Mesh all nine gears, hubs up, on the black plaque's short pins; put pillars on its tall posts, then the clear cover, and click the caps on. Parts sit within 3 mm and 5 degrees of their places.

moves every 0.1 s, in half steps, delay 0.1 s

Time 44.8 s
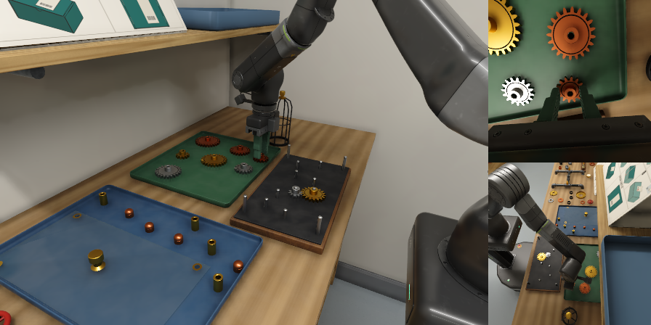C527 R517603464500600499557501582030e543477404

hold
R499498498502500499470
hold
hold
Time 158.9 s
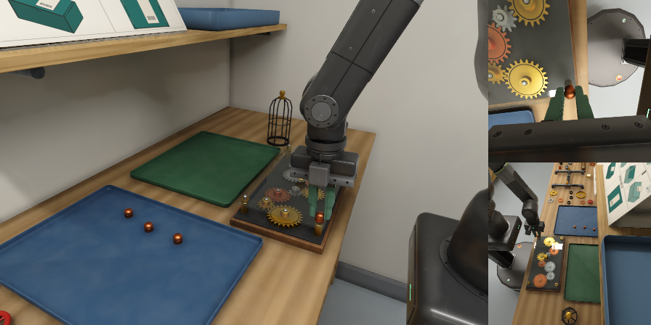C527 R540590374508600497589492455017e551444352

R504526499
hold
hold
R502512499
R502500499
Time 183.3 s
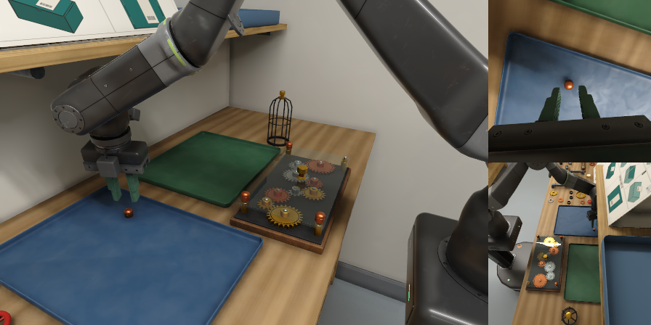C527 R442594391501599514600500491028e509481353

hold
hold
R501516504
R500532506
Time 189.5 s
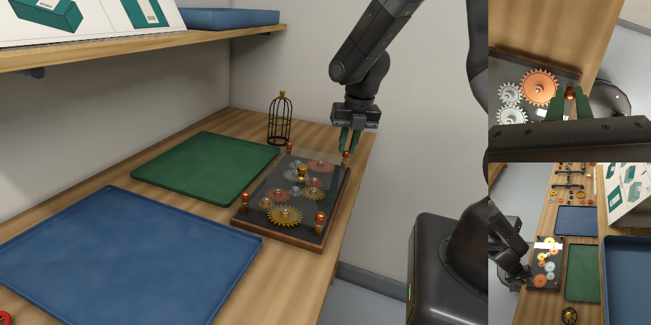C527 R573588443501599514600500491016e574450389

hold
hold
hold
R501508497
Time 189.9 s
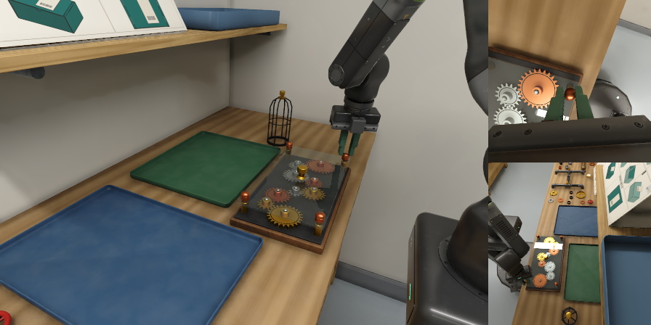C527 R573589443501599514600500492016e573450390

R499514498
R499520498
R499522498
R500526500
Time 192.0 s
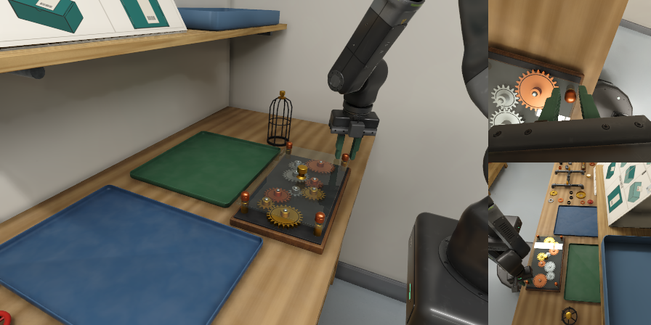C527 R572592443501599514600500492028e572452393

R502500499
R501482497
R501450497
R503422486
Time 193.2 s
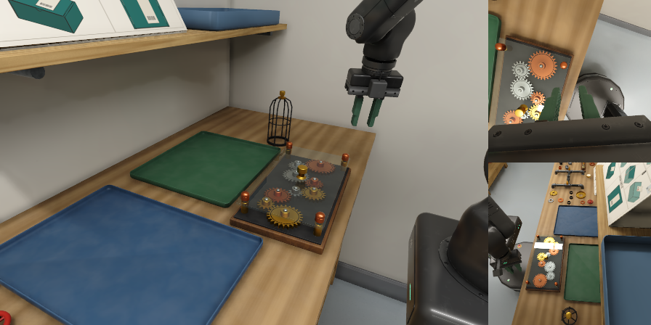C527 R575565433501599514600500492028e584437365

hold
hold
hold
hold
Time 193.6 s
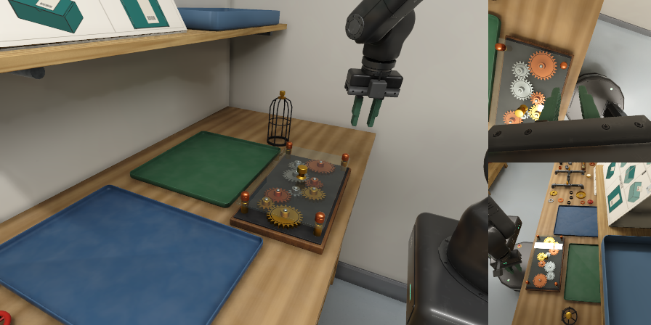C527 R575565433501599514600500491028e584437365

hold
hold
hold
hold
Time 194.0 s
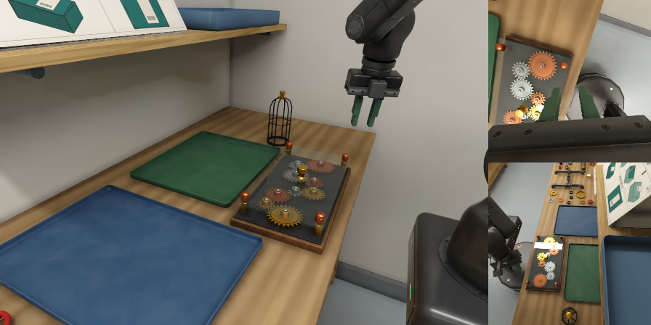C527 R575565433501599514600500491028e584437365

done
